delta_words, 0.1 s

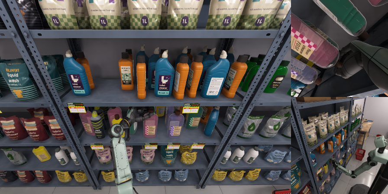R 30 496 615, 97 -4 26, -26 0 97, 28, tips 20 32 148, 32 79 150, 9 79 150, -13 52 67. Base. Head 0 31. Camera 1513, 0 52 85, 100 0 0

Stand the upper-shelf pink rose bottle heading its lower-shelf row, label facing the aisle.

R right 1 down 2 tipaway 0 open 1t501500500i500501500m500501500r500500500 B500500500
